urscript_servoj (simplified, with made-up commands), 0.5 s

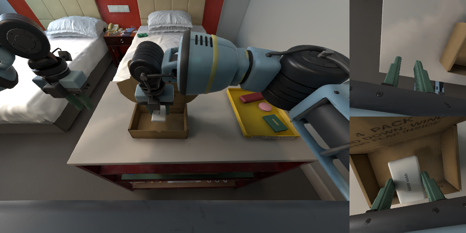R joints 124 3 -91 88 -95 89 -94, 500 59 929, 17 -1 -99, -3 -100 1, 53. L joints 121 59 -80 108 95 -101 49, 483 311 973, 0 -1 -100, -2 -100 1, 26. Torso joints 377. Base. Head 0 52. Camera 200 0 1272, 62 0 -78, 0 -100 0
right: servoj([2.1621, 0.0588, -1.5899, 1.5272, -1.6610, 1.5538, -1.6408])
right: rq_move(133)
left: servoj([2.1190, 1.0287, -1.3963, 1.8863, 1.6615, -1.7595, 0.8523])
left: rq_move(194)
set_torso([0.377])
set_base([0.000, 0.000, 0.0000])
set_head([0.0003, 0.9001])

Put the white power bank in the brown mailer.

right: servoj([2.0311, -0.0100, -1.6928, 1.4385, -1.7815, 1.4334, -1.6340])
right: rq_move(147)
left: servoj([2.1184, 1.0312, -1.3958, 1.8874, 1.6617, -1.7585, 0.8510])
set_base([0.000, 0.000, -0.0004])
set_head([0.0025, 0.8995])
